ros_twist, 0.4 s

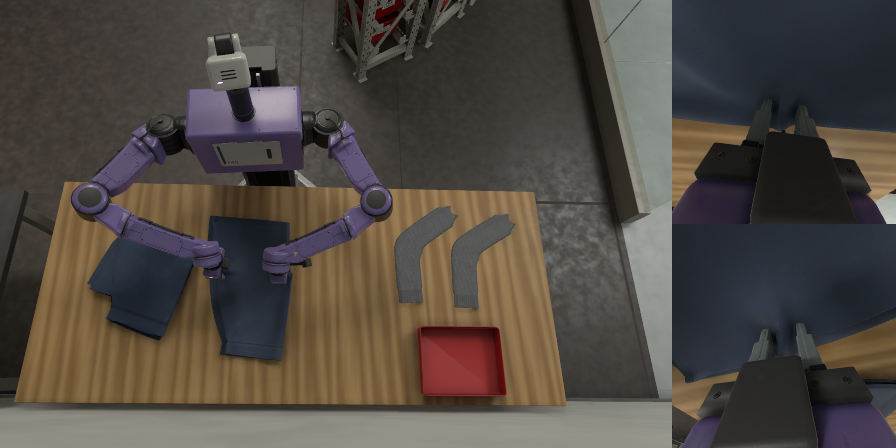R 435 -130 817, 0 0 -100, 99 -14 0, 35. L 464 74 817, 0 0 -100, -99 14 0, 35. Base. Camera 792 180 2274, -32 6 -94, 7 100 4

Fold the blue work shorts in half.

right_twist: {linear: {x: 0.001, y: -0.002, z: 0.000}, angular: {x: 0.00, y: 0.02, z: 0.00}}
right_gripper: {position: 0.029}
left_twist: {linear: {x: 0.001, y: 0.000, z: -0.001}, angular: {x: 0.00, y: 0.00, z: 0.00}}
left_gripper: {position: 0.029}
cmd_vel: {linear: {x: 0.000, y: 0.000}, angular: {z: 0.000}}
